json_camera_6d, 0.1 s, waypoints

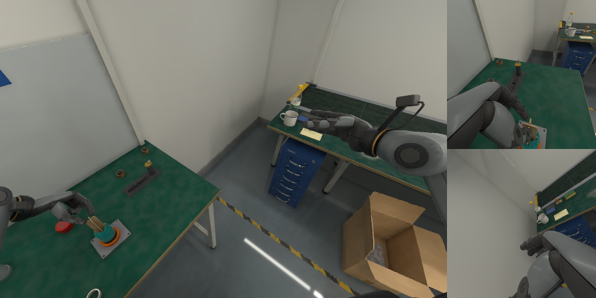R 237 -77 488, -85 -20 49, 53 -30 80, 96, tips 17 -13 122, 29 106 123, 6 107 125, -18 107 121. L -440 214 576, 49 74 46, -3 54 -84, 5, tips 17 -31 124, 25 -61 125, 6 -44 75, -13 -40 67. Base. Head -10 45. Camera 726, 0 -71 -70
{"right": {"position": [0.237, -0.077, 0.488], "rotation": [0.015, -0.932, -0.363, 0.526, -0.302, 0.795], "gripper": 0.096, "thumb": [0.017, -0.013, 0.122], "index": [0.029, 0.106, 0.123], "middle": [0.006, 0.107, 0.125], "ring": [-0.018, 0.107, 0.121]}, "left": {"position": [-0.440, 0.214, 0.576], "rotation": [0.869, -0.401, -0.289, -0.031, 0.539, -0.842], "gripper": 0.005, "thumb": [0.017, -0.031, 0.124], "index": [0.025, -0.061, 0.125], "middle": [0.006, -0.044, 0.075], "ring": [-0.013, -0.040, 0.067]}, "base": [0.000, 0.000, 0.000], "head": [-0.171, 0.778]}

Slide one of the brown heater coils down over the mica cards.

{"right": {"position": [0.237, -0.077, 0.488], "rotation": [0.015, -0.932, -0.363, 0.526, -0.302, 0.795], "gripper": 0.096, "thumb": [0.017, -0.013, 0.122], "index": [0.029, 0.106, 0.124], "middle": [0.006, 0.107, 0.125], "ring": [-0.018, 0.107, 0.121]}, "left": {"position": [-0.441, 0.204, 0.565], "rotation": [0.871, -0.398, -0.288, -0.030, 0.543, -0.839], "gripper": 0.014, "thumb": [0.017, -0.023, 0.124], "index": [0.026, -0.069, 0.125], "middle": [0.006, -0.044, 0.075], "ring": [-0.013, -0.041, 0.066]}, "base": [0.000, 0.000, -0.001], "head": [-0.171, 0.778]}
